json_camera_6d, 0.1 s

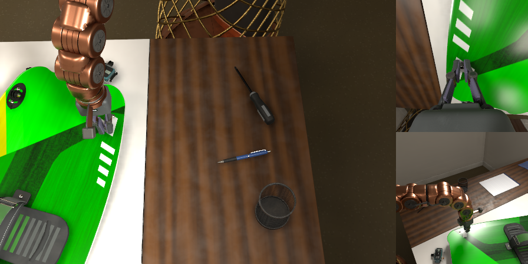R -229 -12 1144, 6 53 85, -100 9 1, 8. Camera 1082, -1 -46 -89
{"arm": {"position": [-0.229, -0.012, 1.144], "rotation": [0.070, 0.844, -0.532, -0.996, 0.091, 0.013], "gripper": 0.008}}

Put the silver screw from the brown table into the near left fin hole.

{"arm": {"position": [-0.229, -0.013, 1.142], "rotation": [0.069, 0.844, -0.533, -0.996, 0.090, 0.013], "gripper": 0.000}}
